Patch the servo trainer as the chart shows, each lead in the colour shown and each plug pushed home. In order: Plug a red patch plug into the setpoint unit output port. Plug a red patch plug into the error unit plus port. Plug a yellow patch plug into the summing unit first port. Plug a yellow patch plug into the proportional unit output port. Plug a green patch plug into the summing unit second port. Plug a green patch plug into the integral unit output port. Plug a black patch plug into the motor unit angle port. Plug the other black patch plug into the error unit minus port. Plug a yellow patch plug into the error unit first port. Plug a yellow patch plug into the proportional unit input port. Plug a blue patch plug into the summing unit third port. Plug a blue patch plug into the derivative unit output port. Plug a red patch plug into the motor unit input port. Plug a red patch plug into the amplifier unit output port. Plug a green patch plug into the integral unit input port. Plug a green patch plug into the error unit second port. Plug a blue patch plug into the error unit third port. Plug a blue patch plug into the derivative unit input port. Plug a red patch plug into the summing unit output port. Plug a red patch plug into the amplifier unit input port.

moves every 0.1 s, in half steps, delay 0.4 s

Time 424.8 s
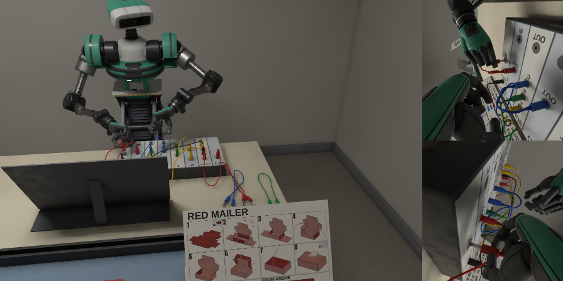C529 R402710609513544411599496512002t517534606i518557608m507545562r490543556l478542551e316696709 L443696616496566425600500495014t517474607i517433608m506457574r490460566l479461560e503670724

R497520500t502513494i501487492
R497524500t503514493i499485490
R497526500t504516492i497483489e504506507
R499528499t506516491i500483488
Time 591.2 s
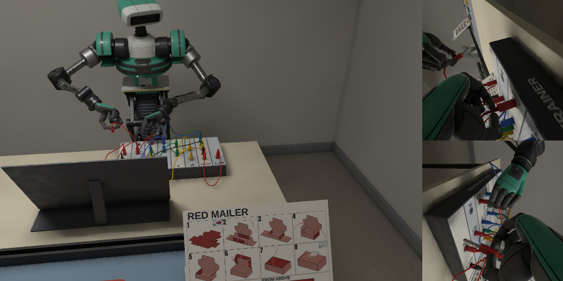C529 R386697629522565428596500529002t518534607i519557608m507545563r490543556l478542551e300665718 L429710635511549413599500513000t517465607i519446609m507457574r490459566l479461559e500685743

Lt501496497
Lt501495497i501508496m500500497r500500497l501500497
Lt501493496i501509495m500500497r500500497
Lt501491495i502510494m500500497l501500498
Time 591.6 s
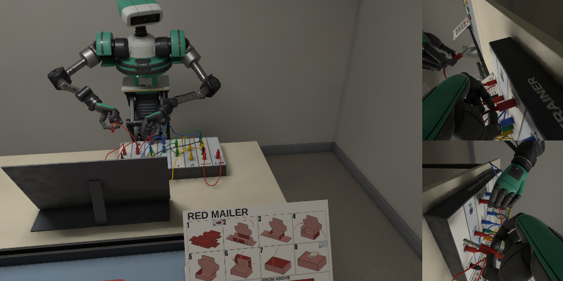C529 R386697629522565428596500529002t518534607i519557608m507545563r490543556l478542551e300665718 L429710635511549413599500513000t517462606i519444608m507457574r490459566l479461559e500685744

Lt501490495i502511494m500500497r500500497l500500498
Lt501489494i502512493m500500497l500500498
Lt502487493i503513492m500500497r499500497l500500498
Li503514491m500500497l500499498
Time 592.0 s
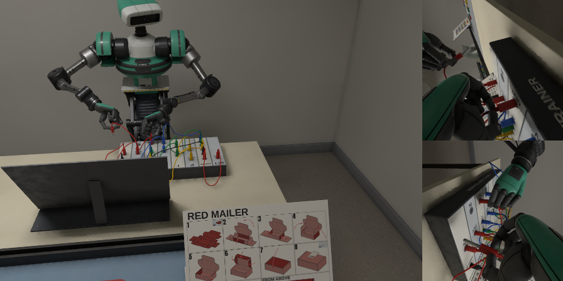C529 R386697629522565428596500529002t518534607i519557608m507545563r490543556l478542551e300665718 L428710635511549413599500513000t518462606i519447608m507456569r491459562l480461556e500685743

L501504501m500500497r500499497
L501508501t502487492m500499498r500499498l500499499
L501512501l500499499
L503518500m500499499r500499499
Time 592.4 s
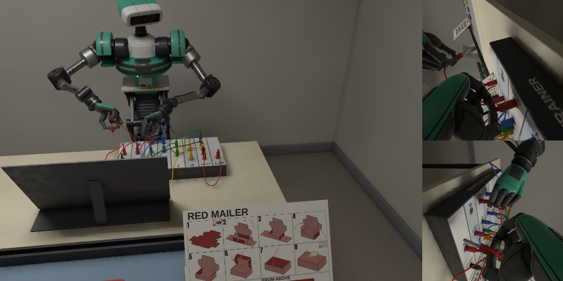C529 R386697629522565428596500529002t518534607i519557608m507545563r490543556l478542551e300665718 L429710635511549413599500513000t518462606i519447608m507456566r490460559l479461553e500685743

L503522500
L501526501
L501528501t503487493r499499499l500499499
hold
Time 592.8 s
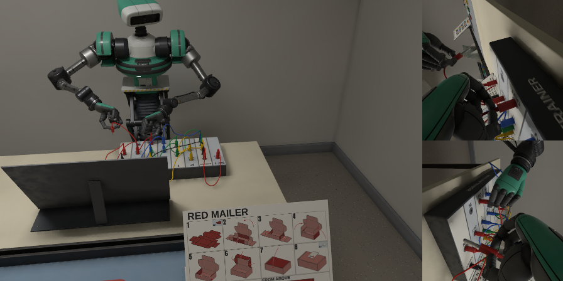C529 R386696630522565428596500529002t518534607i519557608m507545563r490543556l478542551e300665718 L429710635511548413599501513000t517462605i519447608m507455563r490459557l478459552e500685744

L504520501
L504510501
L504506501
hold
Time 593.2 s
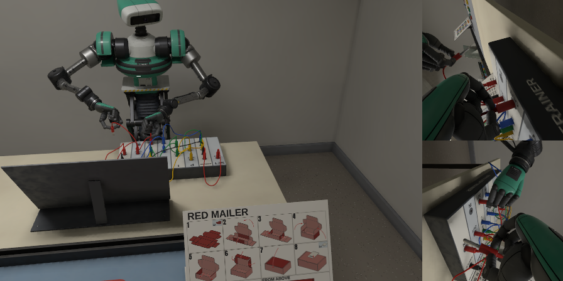C529 R386696630522565428596500529002t518534607i519557608m507545563r490543556l478542551e300665718 L428710635511547413599501513000t515462605i519447608m507455562r490458556l478458551e500685744

hold
hold
Lt504489494i503512492m500500501r500500501l500500501
Lt503498499i501501496m500500504r500501504l501502504
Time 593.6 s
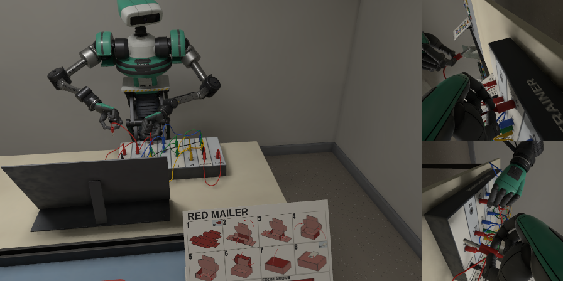C529 R386697629522565428596500529002t518534607i519557608m507545563r490543556l478542551e300665718 L428710635511548413599501513000t515462605i519447608m507455562r490457556l478458551e500685744

Lt502508501i499490499m500501508r500502508l501502506
Lt501512502i498486500r500501505l501502506
Lt501512503i498486501
Lt500506501m499500505r500500502l500501503
Lt500502499i500498500l500500502
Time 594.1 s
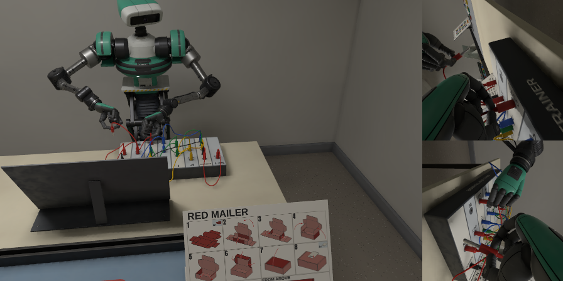C529 R386696630522565428596500529002t518534607i519557608m507545563r490543556l478542551e300665718 L429710635511548413599500513000t516462605i519445607m507455565r490458559l478459553e500685744

Lt500500499i500501500r500500502
Li500502500r500500502
hold
L499498504
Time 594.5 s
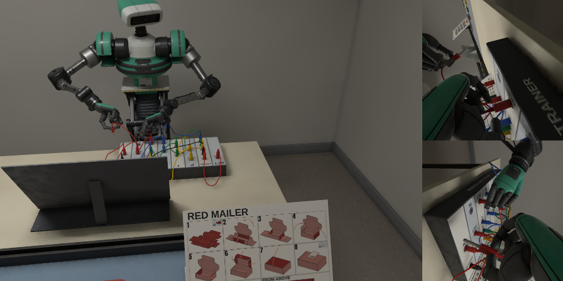C529 R386697629522565428596500529002t518534607i519557608m507545563r490543556l478542551e300665718 L429711635511549413599500513016t517474607i517431608m506456573r490459564l478461559e500685744

L497494511
L498488523
L497484533
R507496501 L497474533501502501500
R518494504496502499500t499503498i501493496 L499462527506504500500
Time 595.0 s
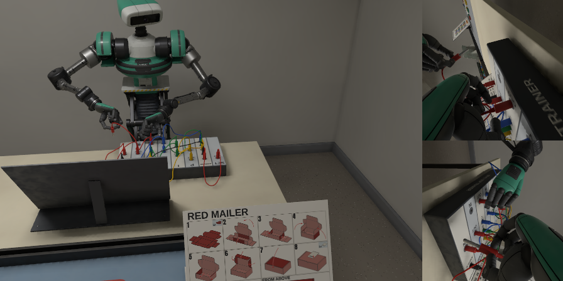C529 R386697629522565428596500529002t518534607i519557608m507545563r490543556l478542551e300665718 L429711636511549413599500513015t517474607i517432608m506456574r490459566l478461560e500685744

R536490506491504497500 L513446512508508500500
R551486507489506497500e511498488 L530438501513512501500e538444483
R561486508484506499500 L551442490516514501500
R565490509482506496500 L569458485517514500500
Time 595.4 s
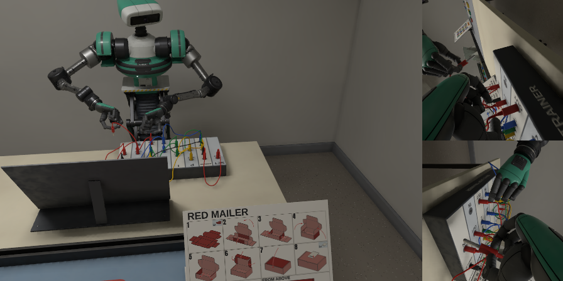C529 R388696630522565427596500529002t518534607i519557608m507545563r490543556l478542551e300665718 L428705642510550414599500511015t517474607i517432608m506456574r490459566l478461560e504684747

R565500509479508496500t500504498 L582480481517512500500
R563510510476510496500 L586498479514512502500
R555524508473510494500t500505497i502491494 L574508482511510503500
R544540506471512492500t500506497i502490494 L558508486507506501500
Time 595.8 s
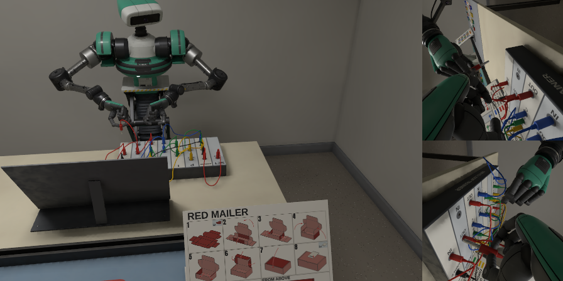C529 R398694631520558421597501525002t517533607i519557608m507545563r490543556l478542551e302665716 L436696642503557418600499504015t517474607i517432608m506456574r490459566l478461560e510675745

R528546505473512494500t500508496i502489493 L535506492
R514542505479508496500t500509495 L516504498503502500500
R503530503487506499500t500510495i501488492
Rt500508496i501489493
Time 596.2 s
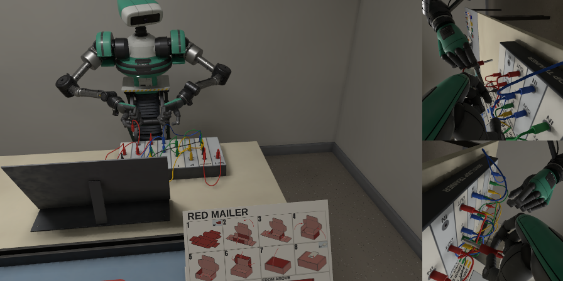C529 R411696632516542411598501518002t518533607i519557608m507545563r490543556l478542551e309674716 L452696639497565424600500496015t517474607i517432608m506456574r490459566l478461560e515667746

R500504500t500505498i499492495
Rt501504498i495494496
Rt502504497
hold
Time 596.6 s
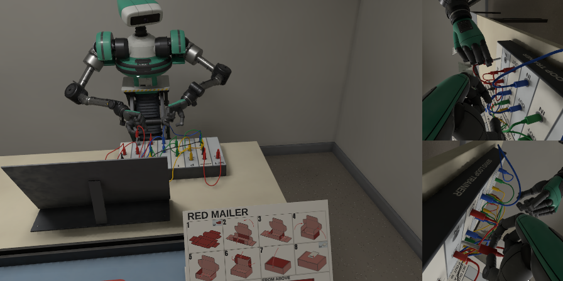C529 R414703633512530405599500513002t517533607i523556608m507545563r490543556l478542551e316688723 L455696638495566425600500494015t517474607i517432608m506456574r490459566l478461560e515667746

hold
R501498501
hold
hold
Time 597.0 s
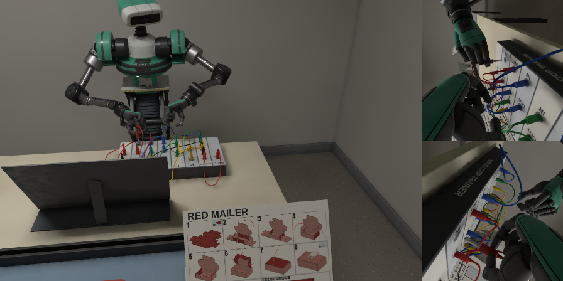C529 R414704633512530405599501513002t518533607i518556608m507545563r490543556l478542551e317689724 L455697638496566425600500495015t517474607i517432608m506456574r490459566l478461560e515667746

hold
R500506500497500506500
R500514500496500513500
R501516499
R501512499
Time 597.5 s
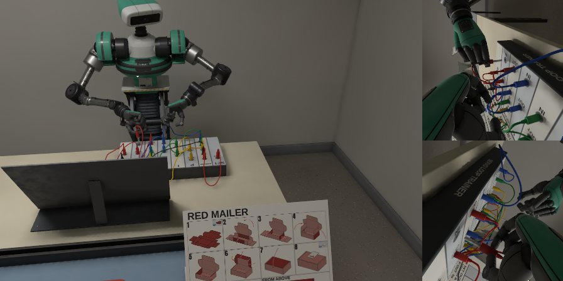C529 R414703633512530405599501513002t518533607i518557608m507545563r490543556l478542551e317689724 L455697638496566425600500495015t517474607i517432608m506456574r490459566l478461560e515667746

R500512500
R499510501
R499506501
hold
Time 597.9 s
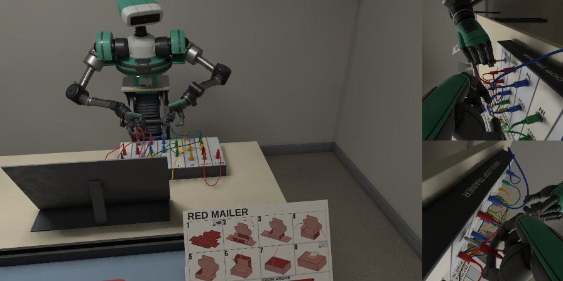C529 R414706632510529405599506513002t518533607i518557608m507545563r490543556l478542551e318689723 L455697638496566425600500495015t517474607i517432608m506456574r490459566l478461560e515667746

hold
R500504503509500503500t500506497i502491494
R500508503517500502500
R500508503524500504500
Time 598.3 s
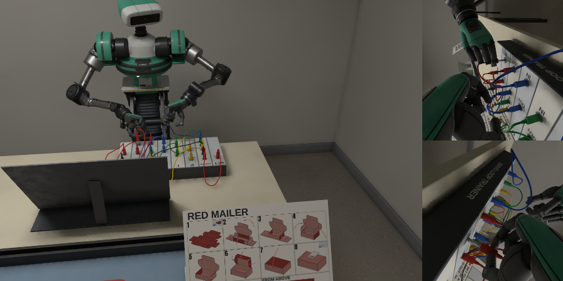C529 R414708632510529405599506513002t518533607i518557608m507545563r490543556l478542551e318689724 L455697638496566425600500495015t517474607i517432608m506456574r490459566l478461560e515667746

R499510501527500503500t500507496i502490493
R497512500518500504500i502491494
R499516499i502490493
R500520500503500500500t501509495i503488492
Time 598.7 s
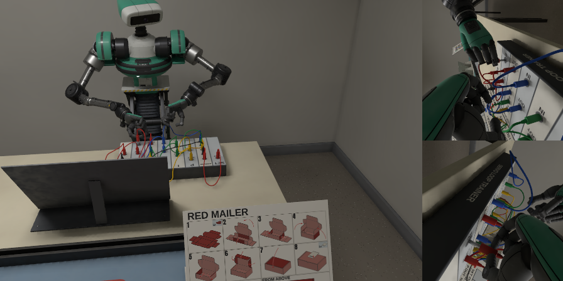C529 R414709633510536407599506513002t518533607i518556608m507545563r490543556l478542551e317688722 L455697638496566425600500495015t517474607i517432608m506456574r490459566l478461560e515667746

R500520500t501511494i503486491
R499522501t502513493i504485490
R497524500t503515492i504483489
R497526500t504516490i504482487
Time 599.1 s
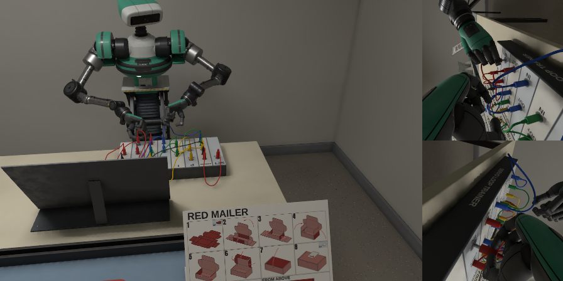C529 R414712633509546412599507514002t517533607i518557608m507545563r490543556l478542551e317684718 L455697638496566425600500495015t517474607i517432608m506456574r490459566l478461560e515667746

R497526500
R497524500
R499522499
hold
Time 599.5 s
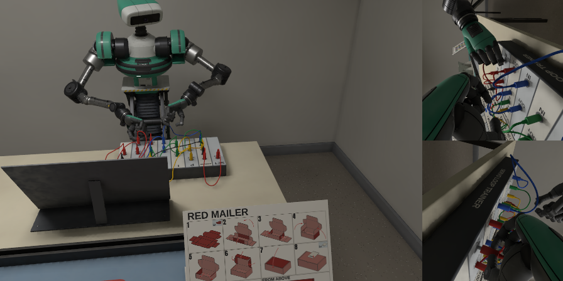C529 R414714633509546412599506514002t516533607i518557608m507545563r490543556l478542551e318684719 L455696638496566425600500495015t517474607i517432608m506456574r490459566l478461560e515667746

R497522500
hold
hold
R499512499t504517490i503483489
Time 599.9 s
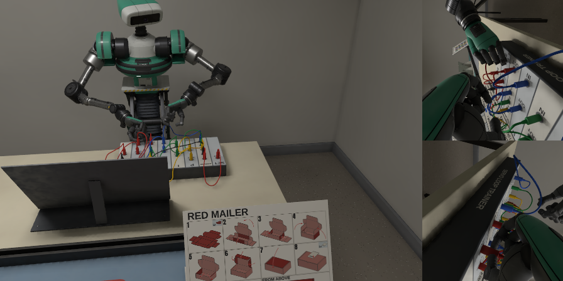C529 R414715633509546412599506514002t516533607i519557608m507545563r490543556l478542551e318685719 L455696638496566425600500495015t517474607i517432608m506456574r490459566l478461560e515667746

R499506499
R497504500
hold
hold
hold
